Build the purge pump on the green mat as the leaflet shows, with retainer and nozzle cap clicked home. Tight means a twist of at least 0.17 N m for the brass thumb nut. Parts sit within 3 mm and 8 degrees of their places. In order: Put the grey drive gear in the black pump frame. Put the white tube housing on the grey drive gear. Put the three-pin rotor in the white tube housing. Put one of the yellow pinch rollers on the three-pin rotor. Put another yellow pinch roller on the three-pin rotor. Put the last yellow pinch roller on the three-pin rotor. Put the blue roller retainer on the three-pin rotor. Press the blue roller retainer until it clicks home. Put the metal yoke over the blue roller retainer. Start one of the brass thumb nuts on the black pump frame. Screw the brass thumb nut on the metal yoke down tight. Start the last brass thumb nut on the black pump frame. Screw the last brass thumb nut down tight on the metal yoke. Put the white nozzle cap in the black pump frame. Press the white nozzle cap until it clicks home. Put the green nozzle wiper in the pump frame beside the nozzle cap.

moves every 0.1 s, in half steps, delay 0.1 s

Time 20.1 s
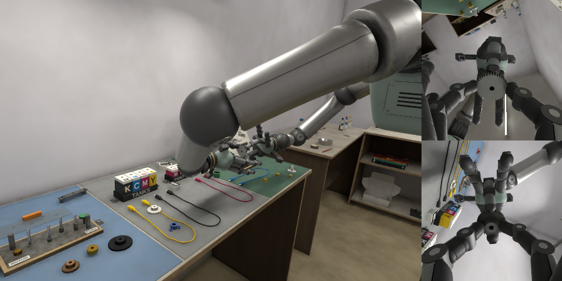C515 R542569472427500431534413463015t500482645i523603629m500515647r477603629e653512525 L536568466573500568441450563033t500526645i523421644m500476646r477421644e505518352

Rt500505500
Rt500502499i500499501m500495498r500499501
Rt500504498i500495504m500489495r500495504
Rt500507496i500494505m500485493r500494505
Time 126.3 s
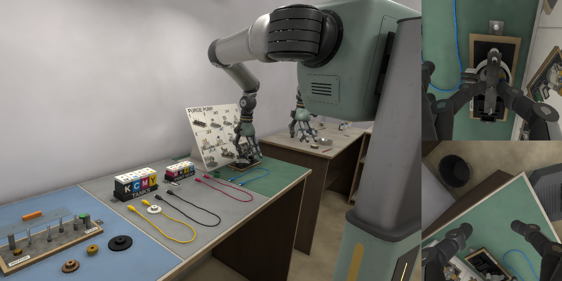C515 R619571556500600500534500406050t500465645i523603629m500533647r477601631e683465542 L549589534501600496424503564012t500515644i523422645m500486646r477414642e513483482

Lr500502501
Lt500501500
L500494497t500501500m500500499
L500478497t500503500i500496498m500497500r500496498
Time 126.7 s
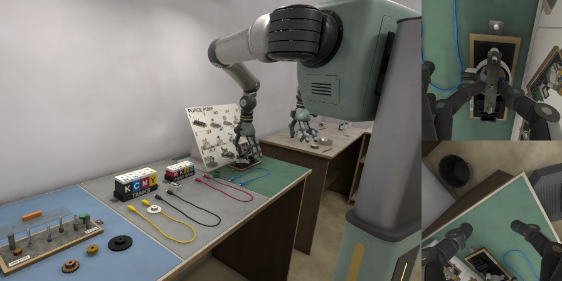C515 R619572556500600500534500406050t500465645i523603629m500533647r477601631e683465542 L549589534501600496424503564015t500517645i523422645m500484646r477416643e513483482

L498460493t500507500i500490495m500493500r500492495
L484444478500492500500t500509500i500484491m500491500r500489493
L466438459500484500500i500485490m500493500e450452474
L442458435500476500500t500505500i500488491r500494496e427454457
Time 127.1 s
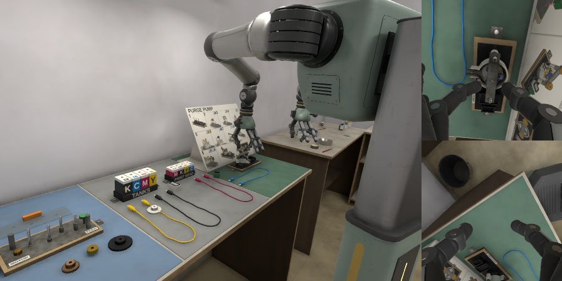C515 R619572556500600500534500406050t500465645i523603629m500533647r477601631e683465542 L545578530500600497420502560030t500524645i523407637m500477646r477407637e506476478

L426484416500470500500i500491493r500496497e414472441
L421498406498466499500i500494495r500496496
L419500408498466499500r500494495
L421500409499466502500r500496497
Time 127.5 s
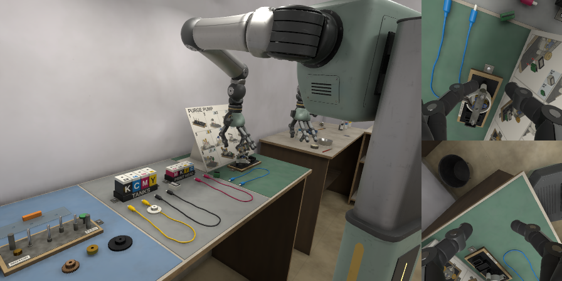C515 R619571556500600500534500406050t500465645i523603629m500533647r477601631e683465542 L531576514501600497409502542034t500527645i523399630m500475646r477404635e491472467

L423498410499466502500i500499499
L422498407500466500500r500496496
L421500409500466500500e441500399
L417500414499466502500e453496403
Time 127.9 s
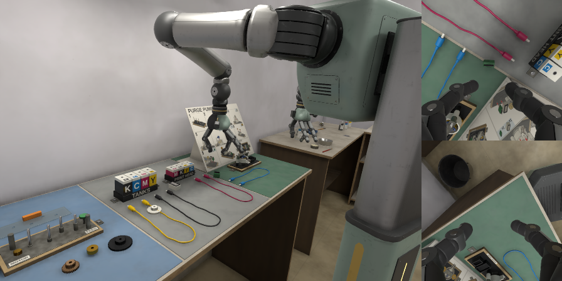C515 R619572556500600500534500406050t500465645i523603629m500533647r477601631e683465542 L514576494501600498401502517034t500527645i523398629m500475646r477399631e474473447

L412500417499466502500e458496397
L404498434502464501500
L395500452500464500500
L385498475499464502500
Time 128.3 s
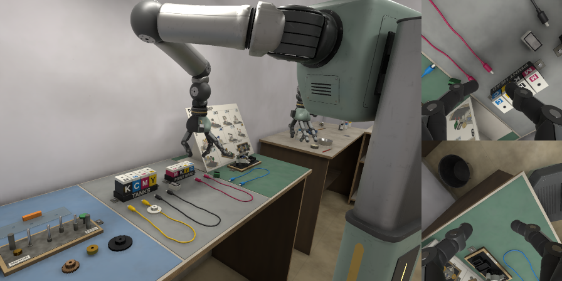C515 R619571556500600500534500406050t500465645i523603629m500533647r477601631e683465542 L491576478502600498401501486034t500527645i523398629m500475646r477397629e464473419

L382498495500464503500
L383498511500464503500
L385498515502466501500e502496507
L385498515502468501500
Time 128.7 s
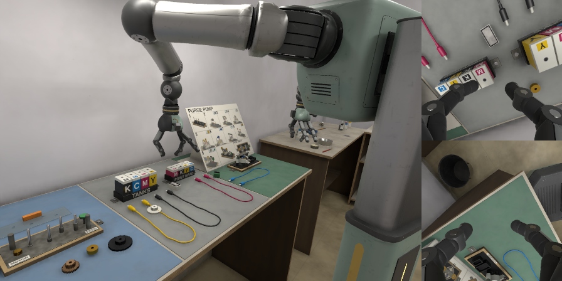C515 R619571556500600500534500406050t500465645i523603629m500533647r477601631e683465542 L465576479501600498408501460034t500527645i523398629m500475646r477397629e463473414

L385500515502468504500
L393516514502468504500
L406536514500472503500
L443562509502484501500
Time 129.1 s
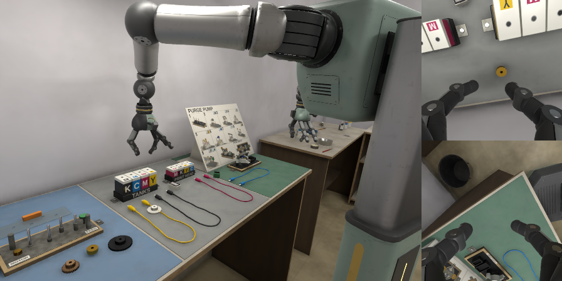C515 R619571556500600500534500406050t500465645i523603629m500533647r477601631e683465542 L441580482501600499420500440034t500527645i523398629m500475646r477397629e464476420

L480576503
L498566499
L502542497500500503500
L502518497
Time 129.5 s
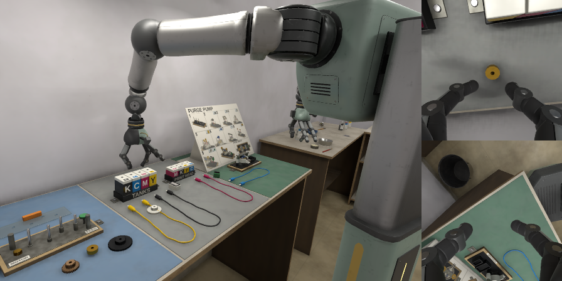C515 R618571556500600500534500406050t500465645i523603629m500533647r477601631e683465542 L438594482501600499421500438034t500527645i523398629m500475646r477397629e465483424

hold
L503500500
hold
hold
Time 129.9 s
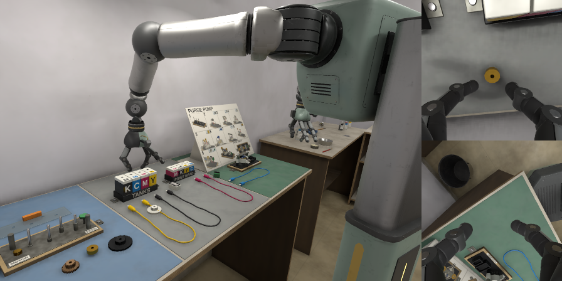C515 R619571556500600500534500406050t500465645i523603629m500533647r477601631e683465542 L438595482500600499422500438034t500527645i523398629m500475646r477397629e465484425

hold
L504496498
hold
L504498498
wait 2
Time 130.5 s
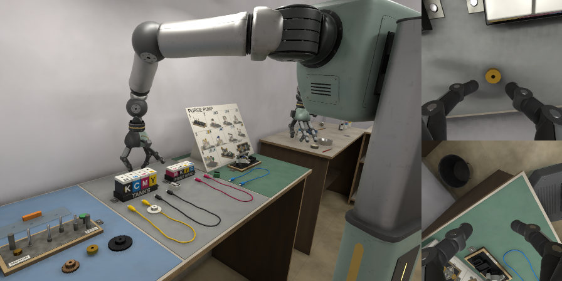C515 R619571556500600500534500406050t500465645i523603629m500533647r477601631e683465542 L439595482500600499422500438034t500527645i523398629m500475646r477397629e465484425

hold
L500508497
L498518496
L498524496
L500524497
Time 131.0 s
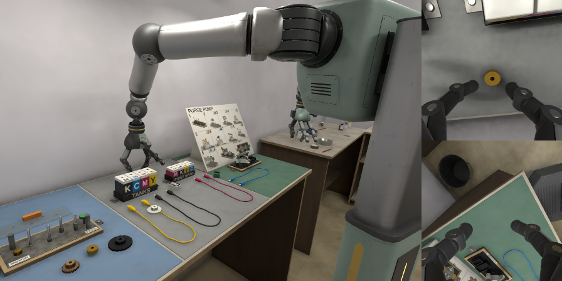C515 R619571556500600500534500406050t500465645i523603629m500533647r477601631e683465542 L439597482500600499422499438034t500527645i523398629m500475646r477397629e466485425

L501520498
L501514498
L502508497
hold
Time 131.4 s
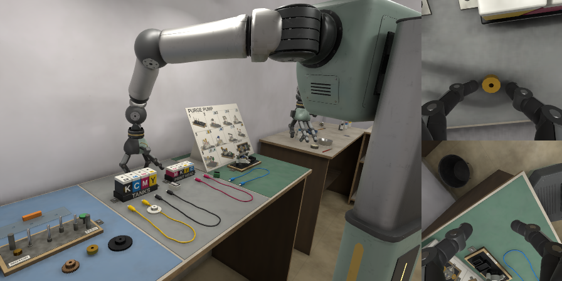C515 R618571556500600500534500406050t500465645i523603629m500533647r477601631e683465542 L438602482500600499422500438034t500527645i523398629m500475646r477397629e466488427

hold
L502498501t500499500m500501500
Lt500495500m500504500
L503500500t500492500m500508500
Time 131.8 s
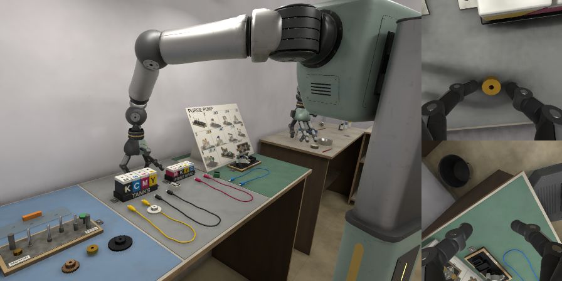C515 R619571556500600500534500406050t500465645i523603629m500533647r477601631e683465542 L438603482500600499422500438034t500526645i523398629m500475646r477397629e466489427

Lt500496500m500504500
Lt500496500m500504500
Lt500499500m500500501
Lt500497499i500501501m500505499r500502502
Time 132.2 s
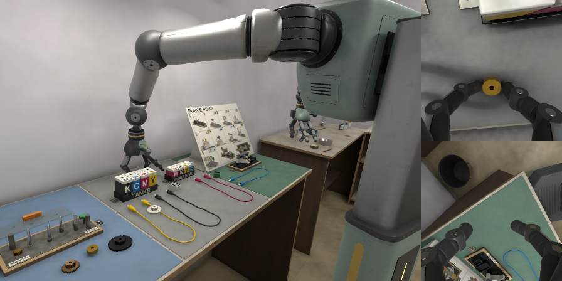C515 R619571556500600500534500406050t500465645i523603629m500533647r477601631e683465542 L438603482500600499422500438023t500521645i523398629m500480647r477397629e466489427

Lt500494498i500505504m500510497r500505504
Li500506505r500506505
Lt500493498i500506505m500509497r500506505
Li500506505r500506505
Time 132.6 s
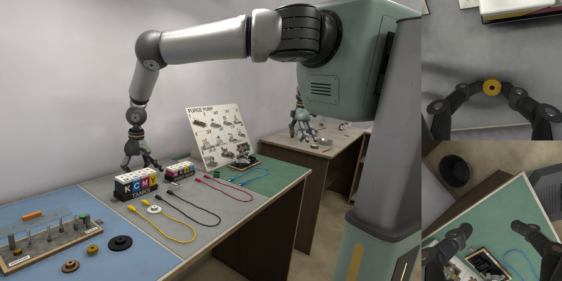C515 R619571556500600500534500406050t500465645i523603629m500533647r477601631e683465542 L438603482500600499422500438021t500520644i523402633m500482646r477402633e466489427

Li500507505r500507505
L501494498i500507504r500507504
L501478498i500507504m500509497r500507504
L501456498i500507504r500507504
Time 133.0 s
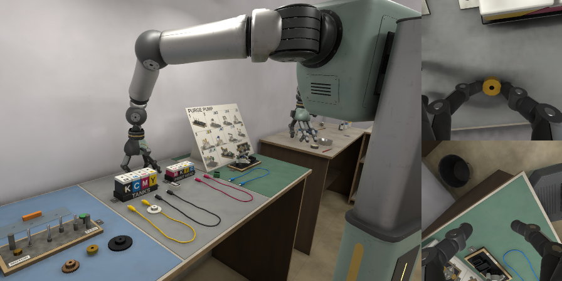C515 R618571556500600500534500406050t500465645i523603629m500533647r477601631e683465542 L438602482500600499422499438020t500520644i523411639m500482646r477411639e466489427

L501430496i500507504r500507504
L505410496i500507504r500507504
L522400494500496500500i500507503r500506503
L546408493498490499500
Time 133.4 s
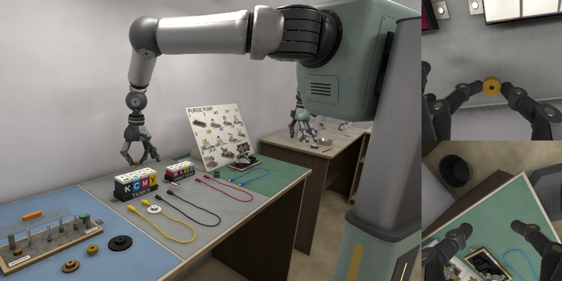C515 R618571556500600500534500406050t500465645i523603629m500533647r477601631e683465542 L439586482500600500422500438020t500520644i523419643m500482646r477418643e464481422

L578444487498484499500e493472470
L608478484498478499500e495490474
L620496481498474499500e499504482
Re496500502 L620500481501474498500e499506489
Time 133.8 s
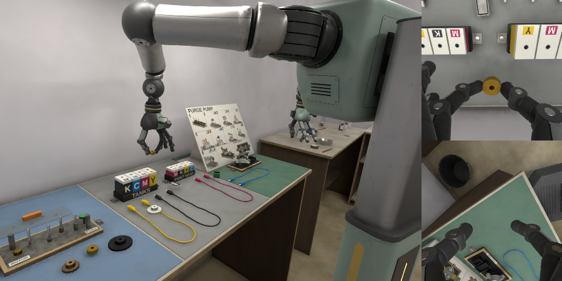C515 R619571556500600500534500406050t500465645i523603629m500533647r477601631e683465542 L458576479499600499431499428020t500520644i523423645m500482646r477421644e463475414

Re496500502 L618500485501476498500e500504500
L619500486500474497500e500508513
L621498497500474497500e503508535
L617500512498474499500e509506560
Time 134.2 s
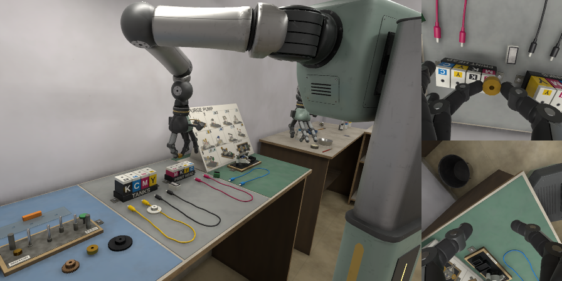C515 R619571556500600500534500406050t500465645i523603629m500533647r477601631e683465542 L483576477500600500446500416020t500520644i523423645m500482646r477421644e463476412

L612500535498472499500e517498589
Re497500500 L601500555500472500500e528490605
L592496573500474500500e535492612
L582496581501474498500e543502609
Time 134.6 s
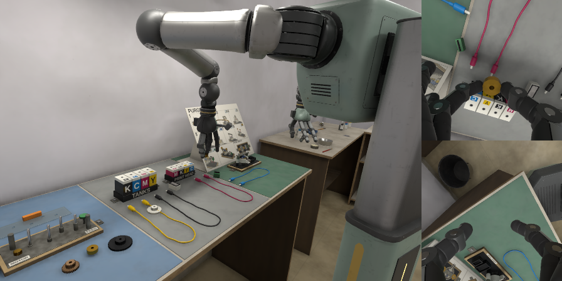C515 R619571556500600500534500406050t500465645i523603629m500533647r477601631e683465542 L509576489499600499466499406020t500520644i523423645m500482646r477421644e469476436

Re499502502 L581498585501474498500e555498603
L578500585500476500500e567488607
L575498586500476500500e570494596
L579494588501476498500e573506586
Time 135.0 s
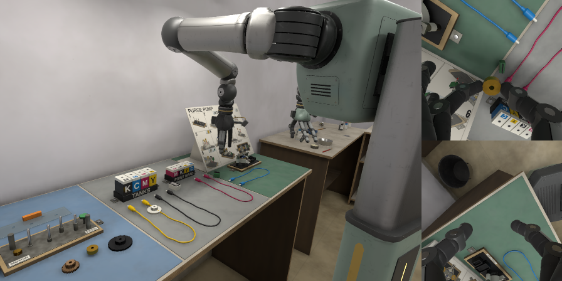C515 R619571556500600500534500406050t500465645i523603629m500533647r477601631e683465542 L524576506500600499482499402020t500520644i523423645m500482646r477421644e479475454

L578498585501476498500e581494582
L577498587503476500500e593490579
L575496586502476501500e596502572
L578500583502476501500e598516566
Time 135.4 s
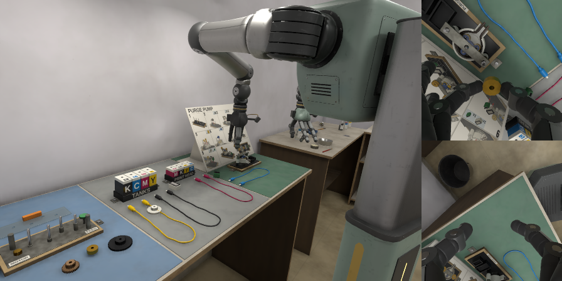C515 R619572556500600500534500406050t500465645i523603629m500533647r477601631e683465542 L541576525500600499501499400020t500520644i523423645m500482646r477421644e497473472

L567508574503478500500e591522552
L553520559503482500500
L530528533503490500500
L511528511
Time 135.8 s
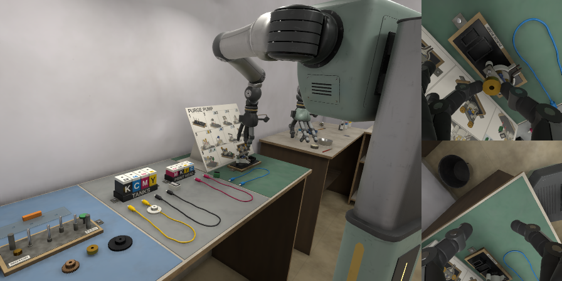C515 R619572556500600500534500406050t500465645i523603629m500533647r477601631e683465542 L555580541500600499516499401020t500520644i523423645m500482646r477421644e517478483

L500518500
hold
hold
hold
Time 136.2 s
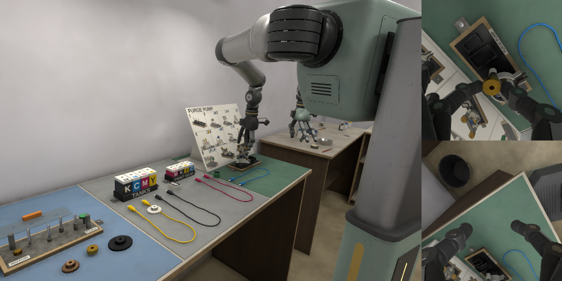C515 R619571556500600500534500406050t500465645i523603629m500533647r477601631e683464542 L555583542500600500517500401020t500520644i523423645m500482646r477421644e520481484

hold
hold
L496498495
L495498494
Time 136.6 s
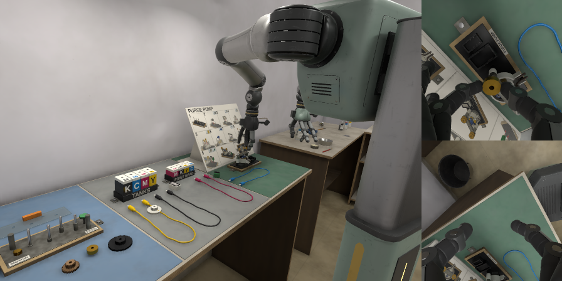C515 R619572556500600500534500406050t500465645i523603629m500533647r477601631e683464542 L555583541500600500516500401020t500520644i523423645m500482646r477421644e519481484

hold
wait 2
L500500497
L496500495501498498500
L495500494
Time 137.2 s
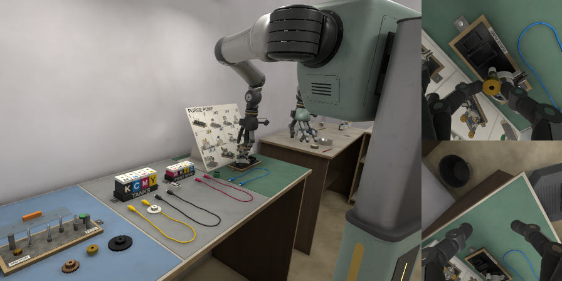C515 R619572556500600500534500406050t500465645i523603629m500533647r477601631e683465542 L555583541500600500517500401020t500520644i523423645m500482646r477421644e518481484

L496500495501500498500
L500502497
L500504497
L500506497
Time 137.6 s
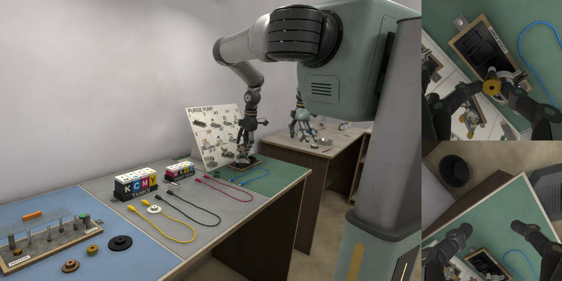C515 R619571556500600500534500406050t500465645i523603629m500533647r477601631e683465542 L554584541501600501517500401020t500520644i523423645m500482646r477421644e518482484

L500508497
L500508497
L500506497
L500498497
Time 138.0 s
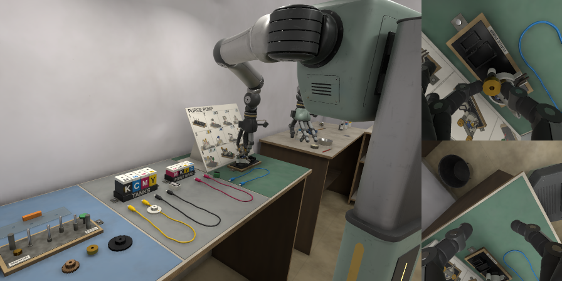C515 R619571556500600500534500406050t500465645i523603629m500533647r477601631e683464542 L554586541501600501517500401020t500520644i523423645m500482646r477421644e518483484

hold
hold
L500498497
hold
hold
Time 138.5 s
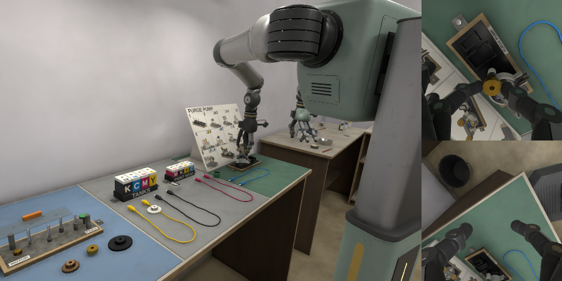C515 R619572556500600500534500406050t500465645i523603629m500533647r477601631e683465542 L554585541501600501517500401020t500520644i523423645m500482646r477421644e518483484

L500498497500516500500
L500498497500536500500
L500498497502564501500
L500498497502590501500
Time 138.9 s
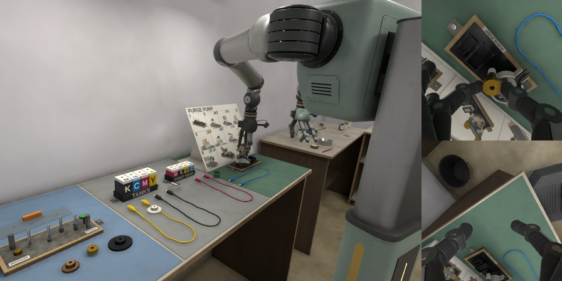C515 R619571556500600500534500406050t500465645i523603629m500533647r477601631e683465542 L554585541501600500498500400020t500520644i523423645m500482646r477421644e518482484

L500498497502602501500e515470509
L500498497502604501500
L500498497502606501500
L498498496502604501500
